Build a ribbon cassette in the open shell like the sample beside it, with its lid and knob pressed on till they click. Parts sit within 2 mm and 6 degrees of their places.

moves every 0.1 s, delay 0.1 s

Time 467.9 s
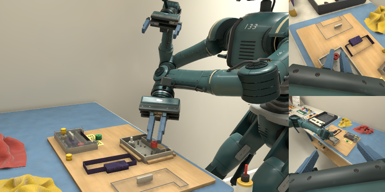C514 R514507529474546415404484521110e529546614 L510578435484567428402500522017e569533418

Le499500501
hold
hold
L500502500
L500504499e499497500
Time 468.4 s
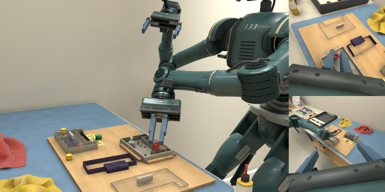C514 R514507529474546415404484521110e529546614 L511579435485568428402500521017e568533418

L500505499e498494500
L500505499e497494501
L500505500e497495501
L499504500e497495501
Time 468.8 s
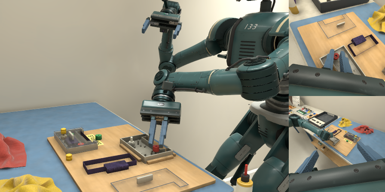C514 R514507529474546415404484521110e529546614 L511581434485567428402500521017e568530418

L500504500e498496501
L500504500e498495501
L500504500e497496502
L500505501e497497502
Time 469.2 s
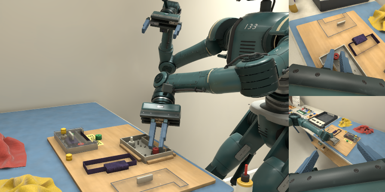C514 R514507529474546415404484521110e529546614 L511583434485567428402500521017e567528418

L500506501e497496502
L499505501500500500510e497496502
L499503500500500500503e498497501
L500501500
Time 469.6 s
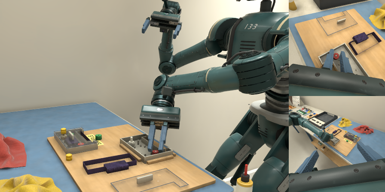C514 R514507529474546415404484521110e529546614 L510585435485567428402501521020e566527419

hold
hold
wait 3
L500492500e499491499
L498485499500501500500e498481498
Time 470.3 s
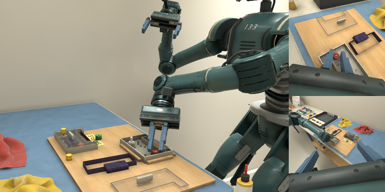C514 R514507529474546415404484521110e529546614 L511585435485567428402501521020e566526419

L492486496500507500500e500476495
L487493492499513500524e504480493
L483497489499517500500e509484489
L481498488499519500500
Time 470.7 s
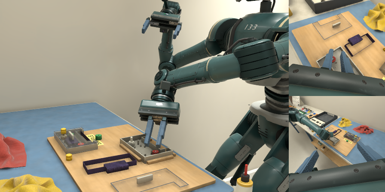C514 R514507529474546415404484521110e529546614 L507580432476567430406501533030e567517416

L480500487499520500500
L480499487499520501500
L480499487499520501500
L480499488500520501500
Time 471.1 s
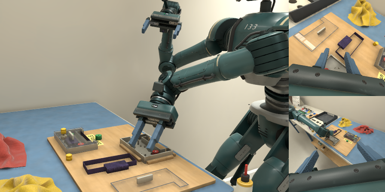C514 R514507529474546415404484521110e529546614 L499580427457566438419501558044e573515410

L480500488500520501500
L481501488499520501500
L481502487499520502500e515496490
L481504488500519502500
